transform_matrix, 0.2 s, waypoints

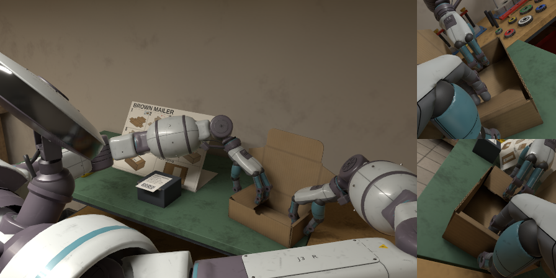R 786 -275 874, 1 4 -100, 10 99 4, 3, tips 22 48 151, 30 71 153, 6 71 152. L 811 -69 900, 0 -11 -99, 2 99 -11, 53, tips 21 -23 153, 30 -95 155, 6 -98 154. Base. Camera -108 -528 1470, 77 53 -34, 58 -82 3
right matrix: -0.995 0.100 0.011 0.786 0.100 0.994 0.040 -0.275 -0.007 0.041 -0.999 0.874; gripper: 0.003; thumb: 0.022 0.048 0.151; index: 0.030 0.071 0.153; middle: 0.006 0.071 0.152
left matrix: -1.000 0.022 -0.001 0.811 0.022 0.993 -0.114 -0.069 -0.002 -0.114 -0.993 0.900; gripper: 0.053; thumb: 0.021 -0.023 0.153; index: 0.030 -0.095 0.155; middle: 0.006 -0.098 0.154
base: 0.000 0.000 0.000

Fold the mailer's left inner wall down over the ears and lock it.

right matrix: -0.995 0.099 0.007 0.786 0.099 0.994 0.039 -0.276 -0.003 0.040 -0.999 0.868; gripper: 0.000; thumb: 0.026 0.071 0.142; index: 0.029 0.053 0.146; middle: 0.007 0.063 0.149
left matrix: -0.998 0.057 -0.006 0.814 0.057 0.997 -0.050 -0.067 0.003 -0.051 -0.999 0.892; gripper: 0.050; thumb: 0.021 -0.025 0.153; index: 0.030 -0.093 0.155
